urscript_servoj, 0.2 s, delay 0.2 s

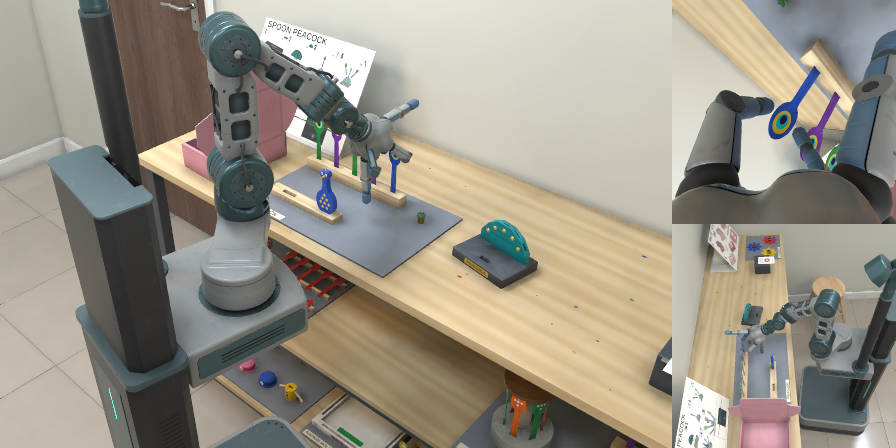R joints -54 69 -7 145 -18 -3 -108, 566 137 146, 73 13 -67, -18 98 0, 43, tips 0 -31 157, 124 0 138, 0 31 157, -124 0 138. Torso joints 570. Base. Camera -448 -992 973, 50 66 -56, 80 -60 -1
servoj([-0.9485, 1.2026, -0.1245, 2.5310, -0.3182, -0.0543, -1.8862])
rq_move(187)
set_thumb([0.000, -0.031, 0.157])
set_index([0.124, 0.000, 0.138])
set_middle([0.000, 0.031, 0.157])
set_ring([-0.124, 0.000, 0.138])
set_torso([0.570])
set_base([0.000, 0.000, 0.0000])

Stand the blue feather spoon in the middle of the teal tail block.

servoj([-0.9481, 1.2019, -0.1248, 2.5325, -0.3168, -0.0565, -1.8858])
rq_move(215)
set_thumb([0.000, -0.024, 0.157])
set_middle([0.000, 0.024, 0.157])
set_base([0.000, 0.000, 0.0001])
